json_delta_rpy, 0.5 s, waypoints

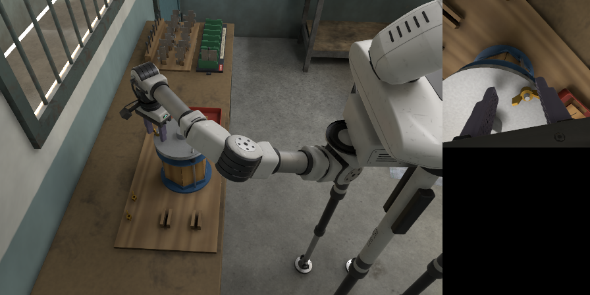R 799 -133 1051, -1 0 -100, 80 -59 0, 50. Camera 585 652 1829, 0 -68 -73, -100 -1 1

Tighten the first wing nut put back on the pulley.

{"arm": {"position": {"x": 2.2, "y": -18.2, "z": -4.0}, "rotation": {"roll": -0.1, "pitch": -0.4, "yaw": 0.1}}}
